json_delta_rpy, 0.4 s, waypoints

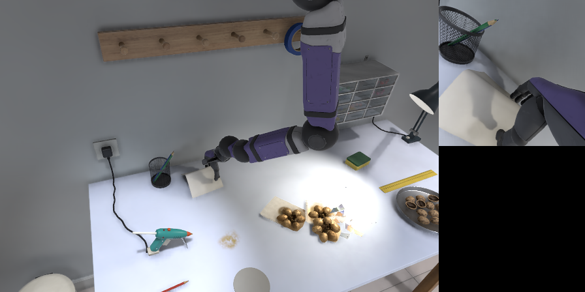R 251 -136 43, -2 2 -100, 64 -76 -2, 68, tips 15 6 122, 21 89 122, 4 89 123, -13 89 119, -28 89 104. Base. Camera 10 738 904, 19 -76 -63, -96 -27 4

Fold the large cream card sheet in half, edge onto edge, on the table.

{"arm": {"position": {"x": 33.8, "y": 30.2, "z": 35.1}, "rotation": {"roll": -0.8, "pitch": -1.2, "yaw": -3.2}, "grip": 0.85, "thumb": {"thumb_x": 0.0, "thumb_y": -6.3, "thumb_z": 0.3}, "index": {"index_x": 0.0, "index_y": 5.5, "index_z": -0.6}, "middle": {"middle_x": 0.0, "middle_y": 6.1, "middle_z": -0.1}, "ring": {"ring_x": 0.0, "ring_y": 5.7, "ring_z": -0.1}, "little": {"little_x": -0.5, "little_y": 5.1, "little_z": -2.1}}, "base": {"forward": -0.1, "left": -0.1, "turn_left": 0.0}}
